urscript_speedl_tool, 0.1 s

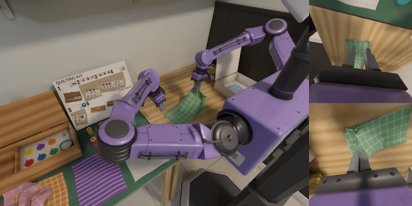R 255 586 771, -3 100 -3, -81 -4 -58, 7. L 20 558 588, 25 95 18, -57 0 82, 30. Base. Camera 717, -1 67 74, 100 2 0

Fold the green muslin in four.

speedl(in_tool([-0.047, -0.019, 0.053, 0.03, -0.02, -0.13]), a=5) # right
rq_move(240) # right
speedl(in_tool([0.000, 0.000, 0.000, 0.00, 0.00, 0.00]), a=5) # left
rq_move(174) # left
set_base([0.000, 0.000, 0.00])
